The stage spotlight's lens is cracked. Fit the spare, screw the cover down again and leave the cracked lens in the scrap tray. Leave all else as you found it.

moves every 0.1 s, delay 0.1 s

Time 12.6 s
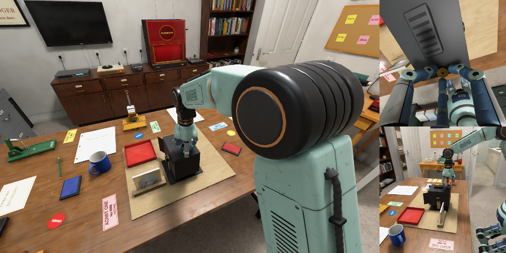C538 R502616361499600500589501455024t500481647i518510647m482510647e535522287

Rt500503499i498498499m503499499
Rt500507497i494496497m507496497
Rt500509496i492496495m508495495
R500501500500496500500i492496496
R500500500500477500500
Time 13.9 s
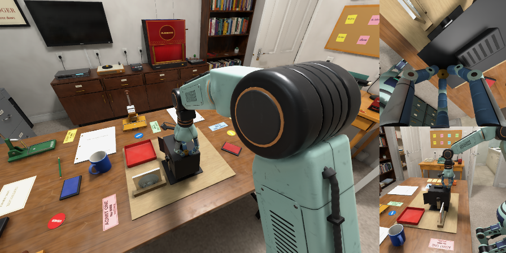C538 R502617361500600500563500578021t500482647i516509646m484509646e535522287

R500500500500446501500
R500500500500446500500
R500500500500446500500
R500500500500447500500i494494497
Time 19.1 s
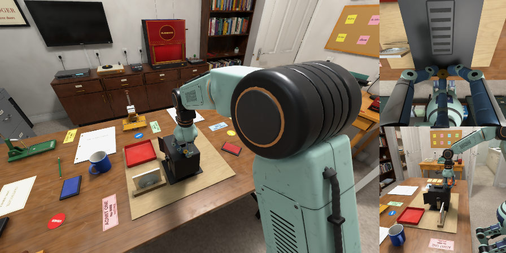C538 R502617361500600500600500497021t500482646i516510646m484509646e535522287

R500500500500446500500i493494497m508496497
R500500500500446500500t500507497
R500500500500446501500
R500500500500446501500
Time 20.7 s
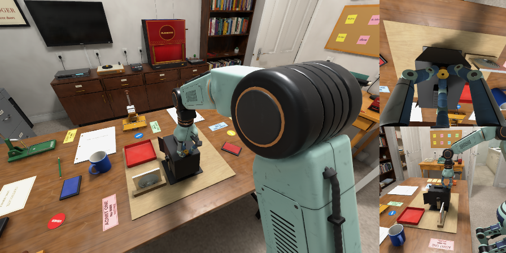C538 R502616361500600500401500489021t500482646i516510646m484508647e535522287

R500500499500445500500
R500500499501446500500
R500500499500447501500
R500500500500450500500t500505498i495495497m507498497
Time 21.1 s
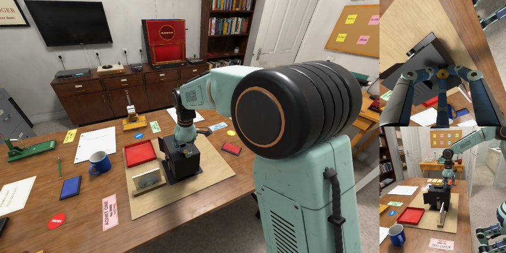C538 R502616361500600500441500419021t500482646i516509646m484508647e535522287

R500500500500469500500t500502499i499499499m502499499
R500499500500494500500t500499500i501501500m499501500
R501498500500522500500t500497500i503502500m497502500
R501497500500543500500t500497500i503502500m497502500
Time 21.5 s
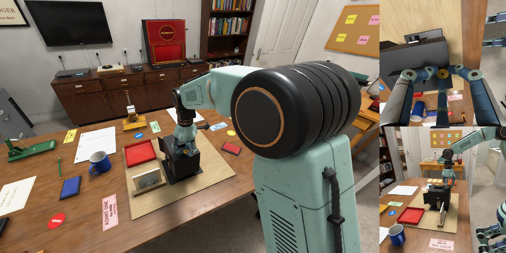C538 R502616361500600500469500405023t500481647i517510647m483509647e535522287

R500498500500552500500
R500499500500554500500m498501500
R500500500500554500500t500499500
R500500500500554500500
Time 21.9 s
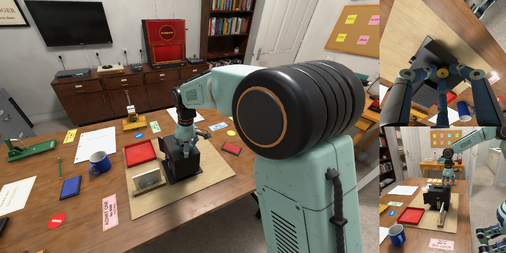C538 R502615361499600500411499455029t500478647i519512647m480511647e535522287

R500500500499554500500m500501500
R500500500499554500500
R500500500500554499500
R500500500500554499500
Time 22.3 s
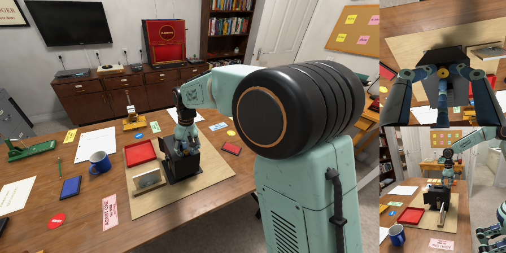C538 R502616361499600500406500535030t500477647i520512647m480512647e535522287

R500500500500554500500
R500500500500554500500
R500500500500554500500
R500500500500554500500
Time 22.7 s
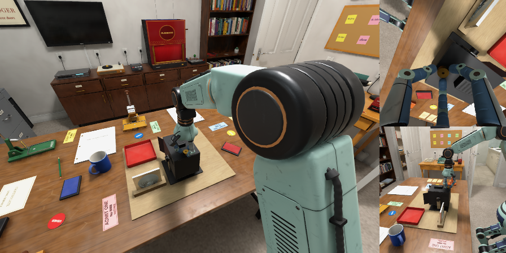C538 R502615361500600500462500593030t500477647i520512647m480512647e535522287

R500500500500554500500
R500500500500554500500
R500500500500553500500
R500500500500554500500
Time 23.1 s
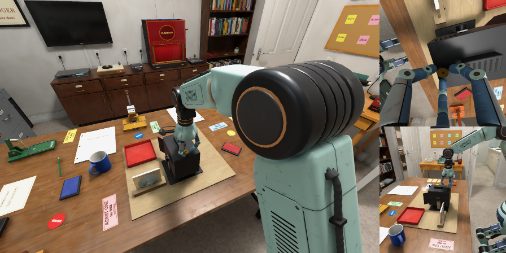C538 R502616361500600500542500591030t500477647i520512647m480512647e535522287

R500500500500554500500
R500500500500553500500
R500500500500554500500
R500500500500554500500
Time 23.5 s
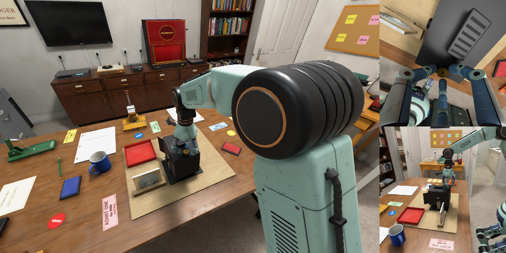C538 R502616361500600500595500531030t500477647i520512647m480512647e535522287

R500500500500554500500
R500500500500550500500t500505500i496497500m505497500
R500502500500531500500
R500504500t500505500i496497500m505497500
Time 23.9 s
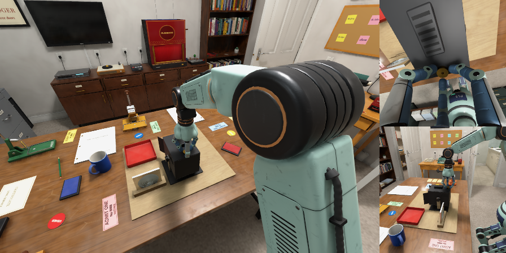C538 R502616361499600500590500457026t500480647i518511647m482511647e535522287

Rt500500499i495497500m505497500
Rt500502499i498499499m503498498
Rt500506498i494496497m507496496
Rt500509497i492495495m509495495
R500500500500496500500t500508497
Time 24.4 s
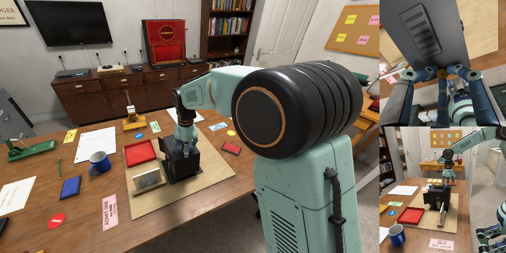C538 R502616361500600500589500454021t500481647i516509647m484509647e535522287

R500500500500477500500
R500500500500457500500
R500500500500448500500
R500500500500447500500
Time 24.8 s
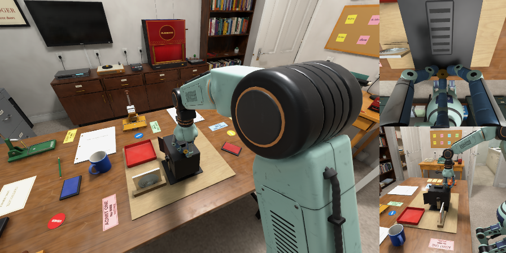C538 R502616361500600500600500497020t500482647i515509646m484509647e535522287

R500500499500446500500
R500500499500446500500
R500500500500446500500
R500500500500446501500
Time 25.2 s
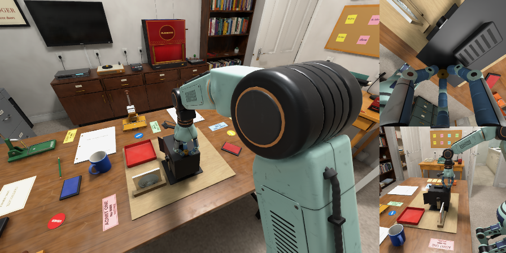C538 R502616361500600500571500571021t500482647i516509646m485509647e535522287

R500500500500446501500
R500500500500446500500
R500500500500445500500
R500500500500446500500
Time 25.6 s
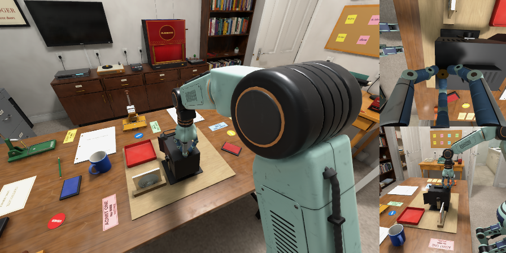C538 R502616361500600500495500600020t500482646i515509646m484509647e535522287

R500500500500447500500
R500500500500446500500
R500500500500446501500
R500500500500446501500
